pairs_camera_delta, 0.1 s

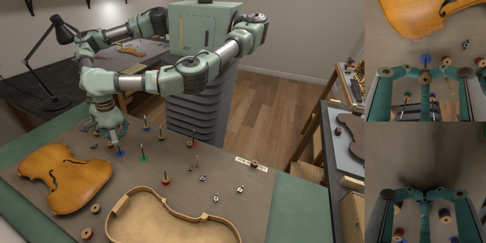R -365 27 865, 1 78 62, 90 -28 34, 11, tips 0 -14 132, 10 6 132, -13 7 133. L -252 71 683, 0 79 62, -99 -9 11, 20, tips 0 18 131, 15 -9 131, -16 -9 131. Base. Camera 1392, 0 -78 -62

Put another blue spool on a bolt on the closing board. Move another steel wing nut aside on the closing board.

R: position x=+0 y=+0 z=+0 rotation rx=+0.0 ry=+0.1 rz=-0.1 grip=+5 thumb thumb_x=+0 thumb_y=-2 thumb_z=+0 index index_x=+3 index_y=+2 index_z=-1 middle middle_x=-3 middle_y=+2 middle_z=-1 | L: position x=+0 y=+25 z=+21 grip=-15 thumb thumb_x=+0 thumb_y=-5 thumb_z=-3 index index_x=-8 index_y=+5 index_z=-5 middle middle_x=+8 middle_y=+4 middle_z=-5 | base forward=+0 left=+0 turn_left=+0.0
